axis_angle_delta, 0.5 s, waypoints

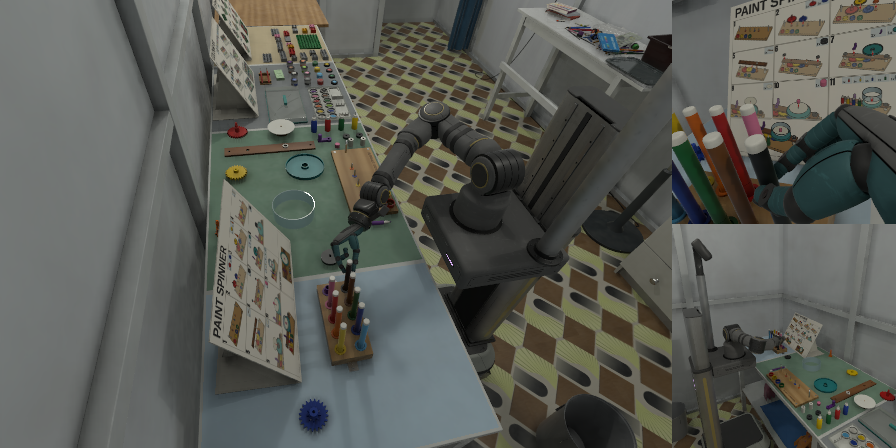R 460 108 118, 1 86 -51, 100 2 5, 4, tips 15 28 104, 13 50 106, 6 38 53. Base. Camera 631 604 858, -17 -65 -74, -98 20 5

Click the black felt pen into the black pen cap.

position: 0.0 0.0 0.0; rotation: 0.18 0.98 0.00 0.6; gripper: 1.7; thumb: -0.1 -0.9 0.0; index: 0.0 1.0 0.0; middle: 0.0 -0.1 0.4
base: 0.0 0.0 0.0
